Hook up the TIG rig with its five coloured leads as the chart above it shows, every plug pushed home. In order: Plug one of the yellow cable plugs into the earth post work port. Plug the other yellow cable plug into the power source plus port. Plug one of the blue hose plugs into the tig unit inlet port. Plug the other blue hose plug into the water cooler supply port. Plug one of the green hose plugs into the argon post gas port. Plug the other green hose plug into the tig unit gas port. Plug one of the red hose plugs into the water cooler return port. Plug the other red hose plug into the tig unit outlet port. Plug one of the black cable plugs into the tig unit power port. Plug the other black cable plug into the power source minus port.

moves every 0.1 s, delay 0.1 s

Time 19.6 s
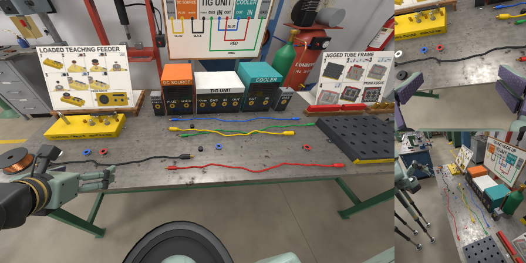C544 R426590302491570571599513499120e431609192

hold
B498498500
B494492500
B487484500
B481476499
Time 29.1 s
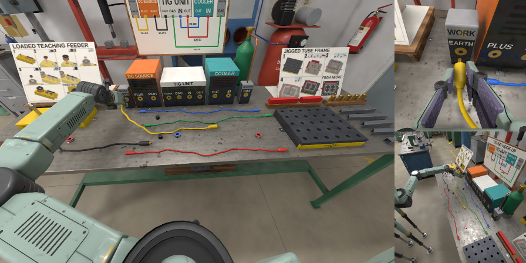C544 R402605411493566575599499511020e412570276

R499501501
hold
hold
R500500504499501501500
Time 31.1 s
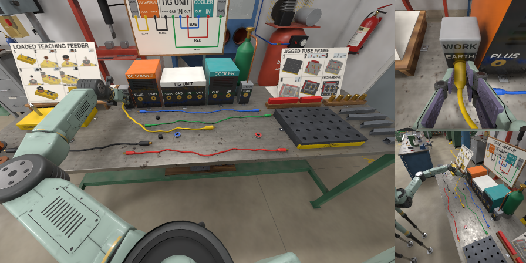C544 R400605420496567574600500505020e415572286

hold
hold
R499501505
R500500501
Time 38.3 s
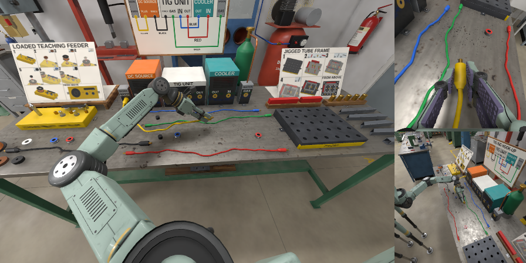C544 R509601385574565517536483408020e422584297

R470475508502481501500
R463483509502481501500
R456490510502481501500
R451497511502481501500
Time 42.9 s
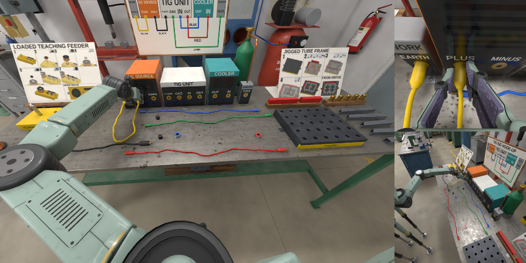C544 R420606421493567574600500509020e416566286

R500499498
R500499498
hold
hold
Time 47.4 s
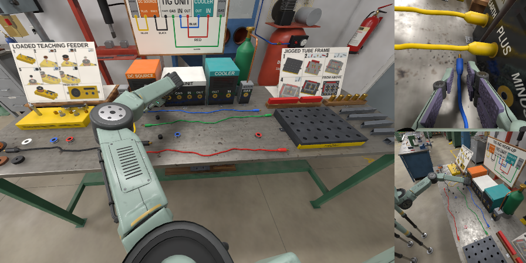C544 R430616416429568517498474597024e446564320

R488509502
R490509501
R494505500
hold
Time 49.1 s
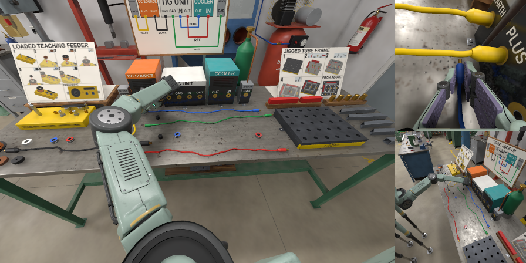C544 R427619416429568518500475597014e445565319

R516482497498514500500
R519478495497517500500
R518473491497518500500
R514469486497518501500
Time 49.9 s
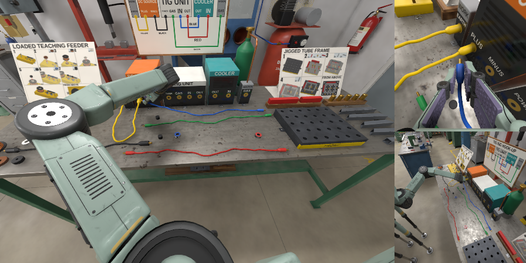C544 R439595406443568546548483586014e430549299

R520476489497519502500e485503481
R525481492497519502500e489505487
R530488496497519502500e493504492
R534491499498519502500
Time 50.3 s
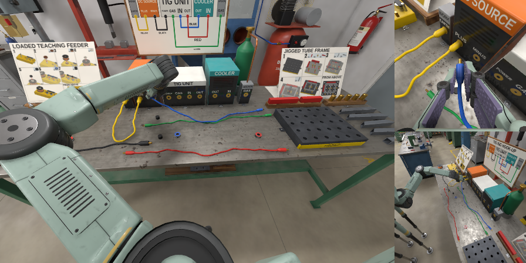C544 R449587402455569557570488570014e425550293

R539498503498519502500
R544503506497520502500
R546506507497520502500
R546507508498519502500
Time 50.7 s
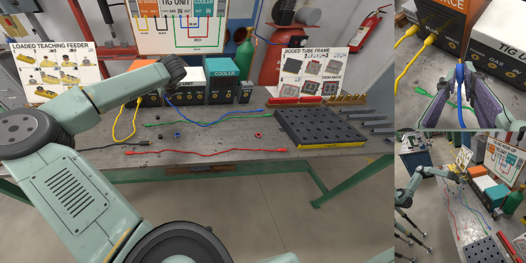C544 R466587404469570565587493548014e426550295

R547507508498519502500
R546509510498519502500
R540514513499518502500
R532521517499516502500
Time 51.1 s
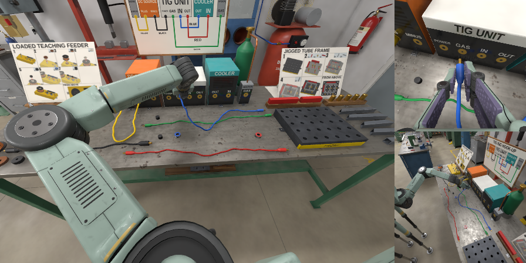C544 R484591409485571569597497524014e430553302

R521526520499512502500
R512528521500509501500
R506525519500507501500
R502520515501505500500
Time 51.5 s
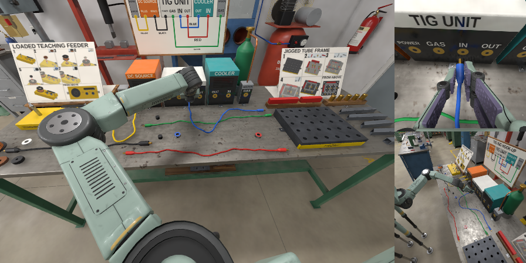C544 R491602417494571570600500509014e433560308

R501511508501502500500
hold
R500500500
R499500500
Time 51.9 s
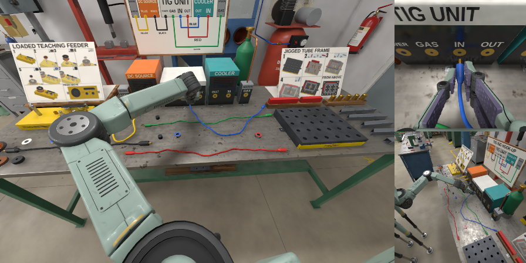C544 R491605419495571571600500507014e433562309

hold
hold
hold
R499499500
hold
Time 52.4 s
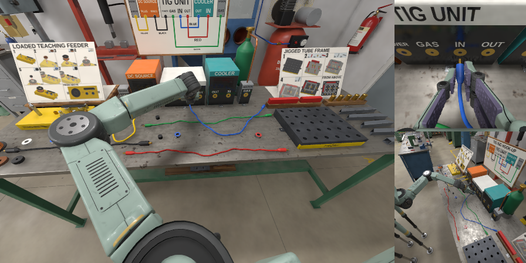C544 R491605419495571571600500507014e433562309

hold
hold
hold
R500500504
R500500508499501500500
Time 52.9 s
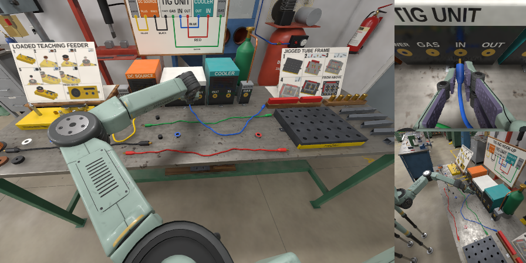C544 R491605420495571571600500507014e434562309

R500501509
R500500507
R499500505501500500500
R499500505
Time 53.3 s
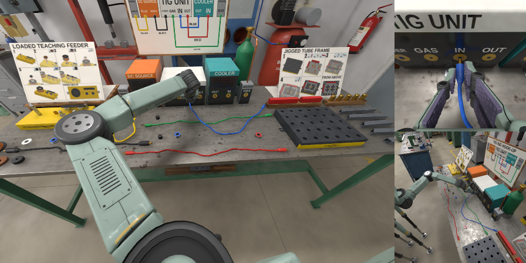C544 R491605423495571570600500506014e435563311

R499500505
R500500505
hold
hold
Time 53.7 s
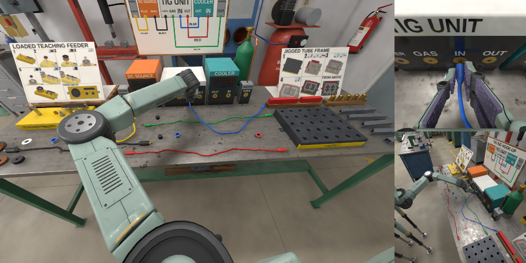C544 R490605424496571570600500506014e436563311

hold
R499500505
R498501508
R498501510
R497501510
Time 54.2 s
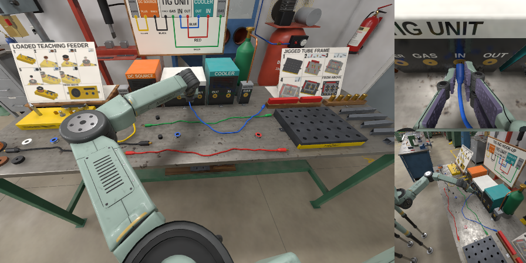C544 R490605426496572570600500506014e437564312

R497500511
R496501512
R497501510
R498500508
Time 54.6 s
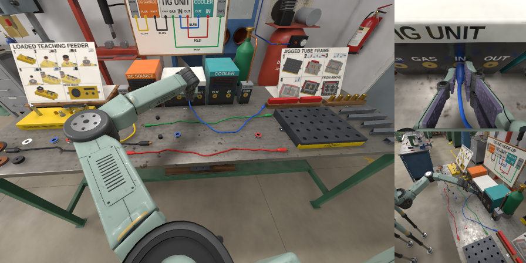C544 R490605427496572569600500506014e438564314

R499500504
R500500501
R500499499
R500499497
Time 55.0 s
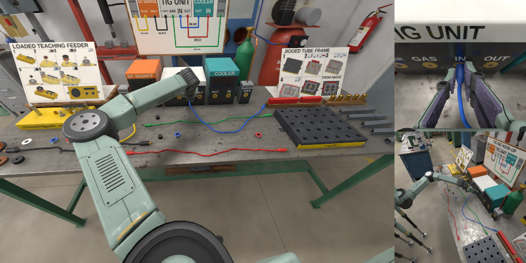C544 R490605427495571570600500507014e437564313

hold
hold
R500499498499500500515
hold
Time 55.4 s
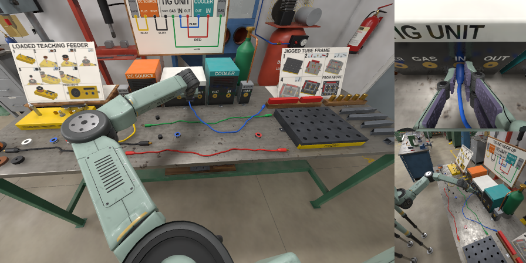C544 R490605427496571571600500506015e437564312

hold
hold
hold
hold
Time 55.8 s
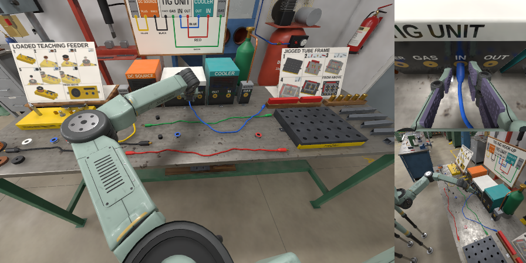C544 R490605426495571570600500506029e437564312

R501498498
R501490493
R502479486500501500500
R510472478500502499500
R521471473500504498500e495481489
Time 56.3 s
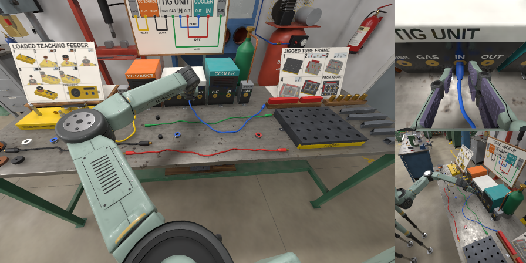C544 R491599422496571570600500506029e435560309

R535479476500507497500
R545488484500509496500
R552496494499510496500
R554499500499510496500
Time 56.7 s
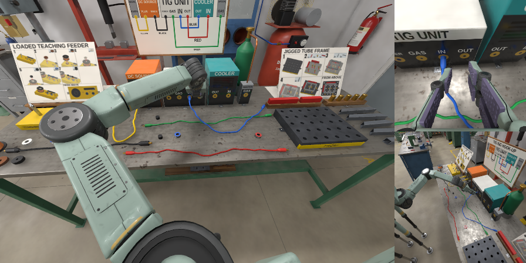C544 R506591414507571570600495495029e437556310

R554501504500510496500
R554501506500509496500
R554501507499509496500
R554501507499510496500
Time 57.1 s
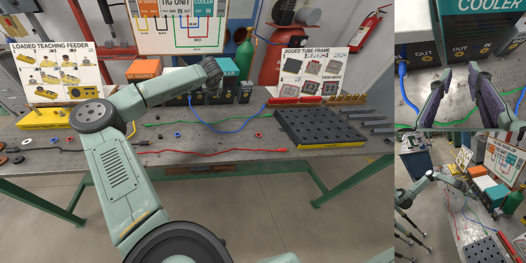C544 R529591416520571568598490482029e448559320

R553501507500509496500
R553501507500509496500
R554501507499509496500
R553502507499509496500
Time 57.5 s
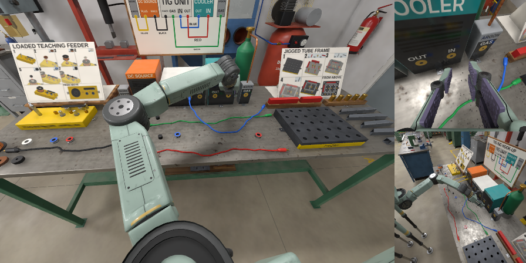C544 R551592419532570563594484469029e461562328

R553504507499510496500
R552508507499509496500
R551515507499509497500
R549522507499508497500
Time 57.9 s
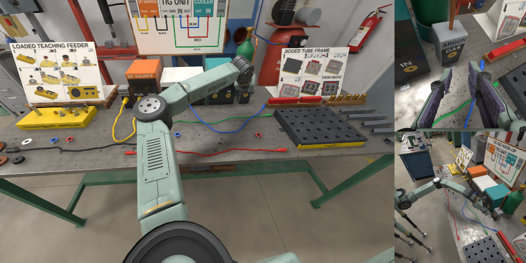C544 R573595422544570557588479458029e477567334

R543529506499507497500
R538532506500506497500
R529529505500505498500
R519521503500504498500
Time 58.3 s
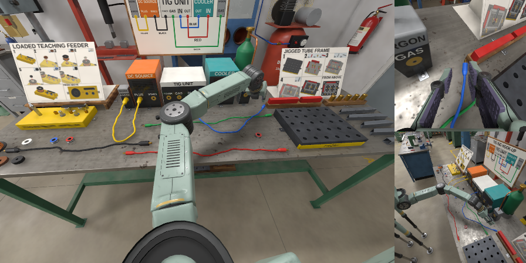C544 R590606424552569551583475450029e490575337

R509510501
R503504500
hold
hold
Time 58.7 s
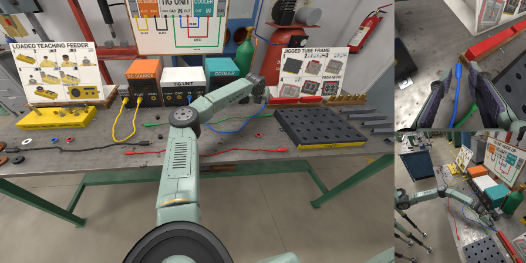C544 R594610425554568549581474447029e492577337

R502507505500501500494
R506513509500503500500
R507517508500503500500
R506515505500502500500
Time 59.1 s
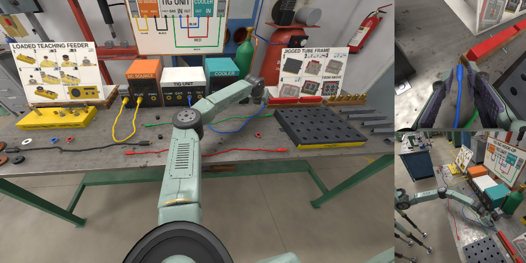C544 R596615427556568547579474445024e496580337

R504513502
R504511500
R503507500
R501502500
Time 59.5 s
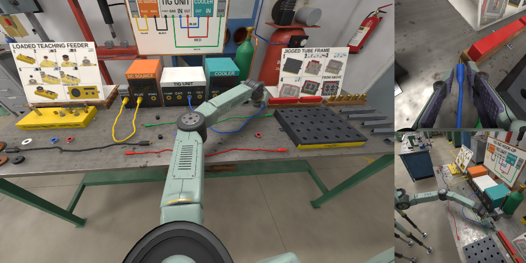C544 R598619428556568547579474444023e498582337

hold
R499500500500500500476
hold
hold
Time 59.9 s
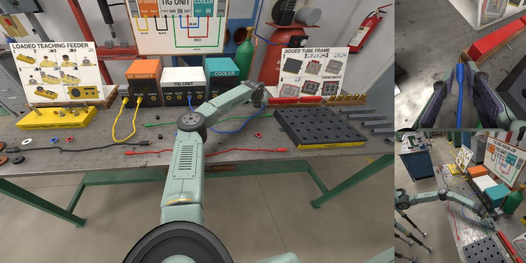C544 R598619428556568547579474444018e498582337

hold
hold
hold
hold
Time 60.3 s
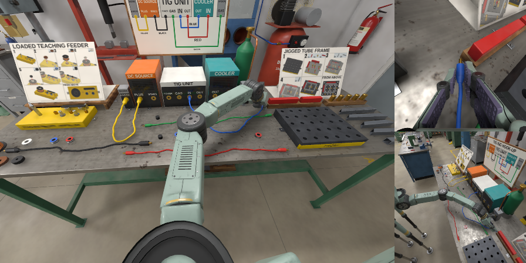C544 R598619428556568547579474444014e498582337

hold
R499488496501497501500
R498474491501495502500
R496459486502492503500
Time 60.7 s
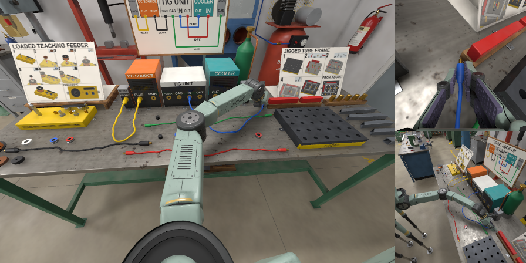C544 R597614426553568550581475447014e496579337

R492454483502490504500
R482456483502488504500
R471461484502486504500
R458475487501486505500
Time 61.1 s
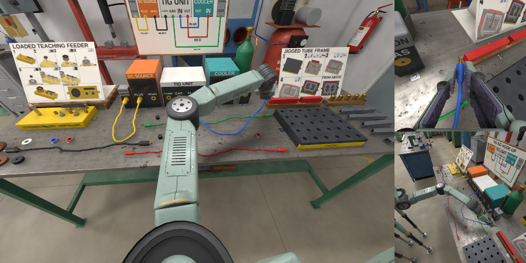C544 R590596419540569560590481461014e488564335

R451487490501487505500
R447497494501488505500
R445501495501489505500
R445503496500489504500
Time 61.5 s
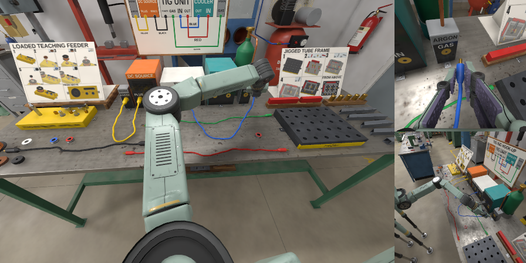C544 R569593415525569568597488477014e474558331

R445502496500489504500
R445502496500489505500
R447503496499489505500
R447506499499489504500
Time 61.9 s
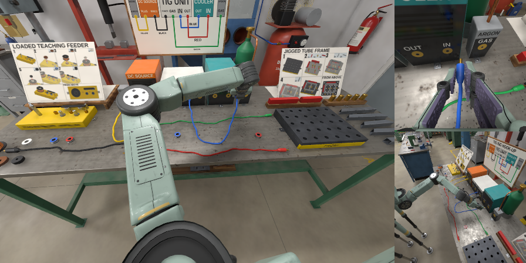C544 R547594413510570571600494492014e462555326

R450509504500489504500
R462516512500491504500
R475522519499494503500
R485522521500496502500
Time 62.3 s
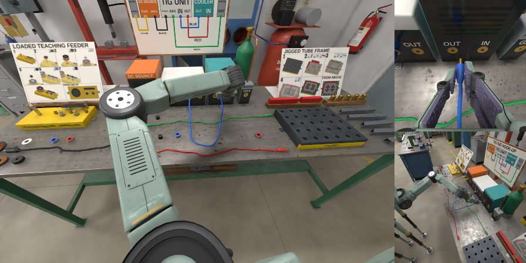C544 R530600418497571571600499505014e457556324

R492517517500497501500
R497510509
hold
hold
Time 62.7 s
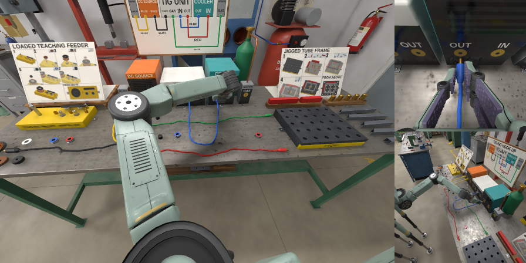C544 R528605422495571571600500507014e458559326

hold
R500500504500499500500
R500500507501498500500
R500500507
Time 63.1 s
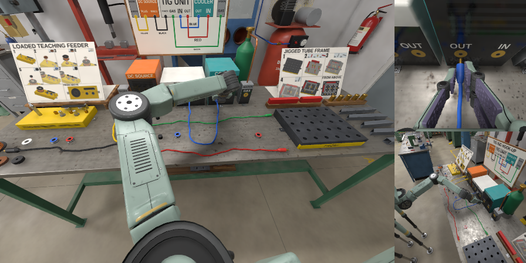C544 R528605424494570571600500509014e459559326

R500500506
R500499506
R500500505
R500500505
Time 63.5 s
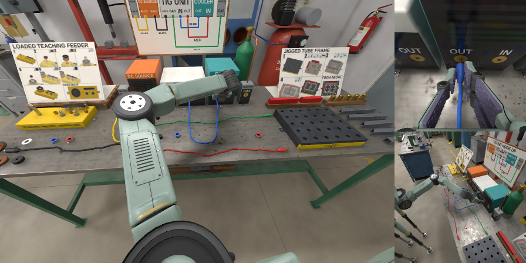C544 R528605426494570571600500509014e461560327

R499500505
hold
hold
hold
R499500505
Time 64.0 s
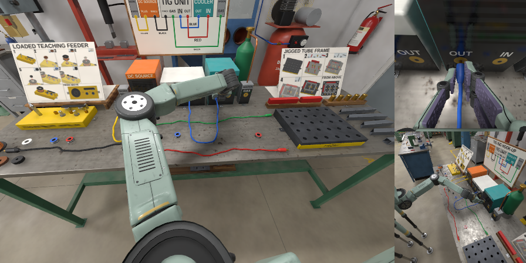C544 R528605427494570571600500509014e461560327

R499500508
R498501510
R497501510
R497501512
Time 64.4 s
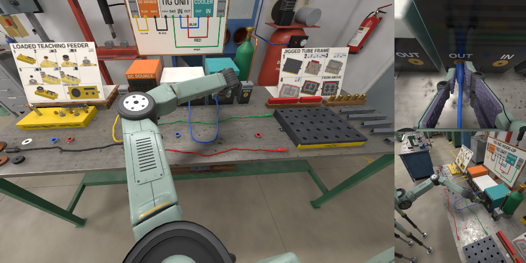C544 R528605429494571570600500509014e462560328

R496501513
hold
R497501508
R498500505
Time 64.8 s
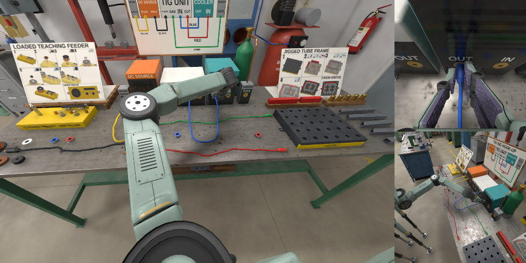C544 R528605430494571570600500509014e463561329

R500500501e500495499
R500499499e500495499
R500499498
hold
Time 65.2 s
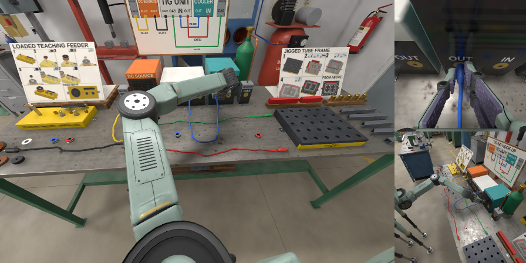C544 R528605429494570571600500509014e462559328

R500499498
hold
hold
R500499498499500500515
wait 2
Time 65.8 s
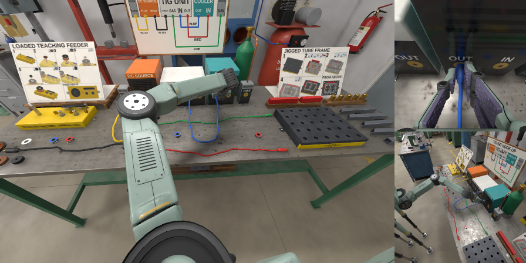C544 R528605429494570571600500509018e462559328

hold
hold
hold
R500495496
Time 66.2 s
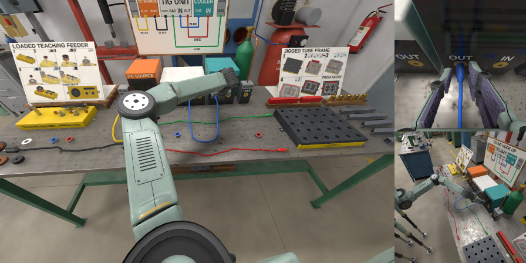C544 R528604429494570571600500509030e462559328

R501485490500501500500
R504476484501504500500
R509472478500509499500
R514476477500513498500
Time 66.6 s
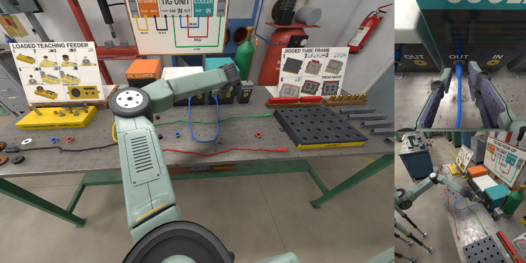C544 R530596423499570571600499503030e458555325

R520485481499516497500
R524493486499519496500
R526496490499520496500
R525498492499519497500
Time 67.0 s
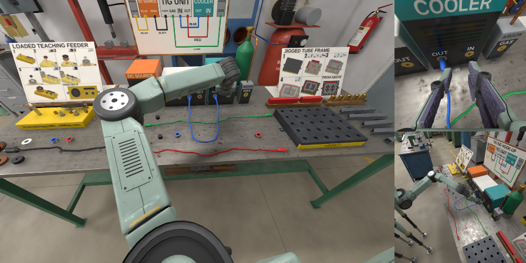C544 R539592416520570568597495477029e453556322

R526498494499519497500
R528500495499519496500
R528500496499519496500
R528501497498519497500
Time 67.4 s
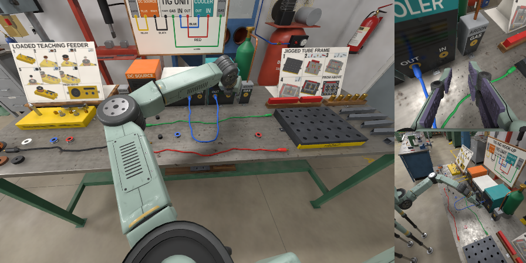C544 R550591414540570559587490452030e454561324

R529501498498519497500
R529502498498519498500
R529503498498519498500
R530504499498519498500
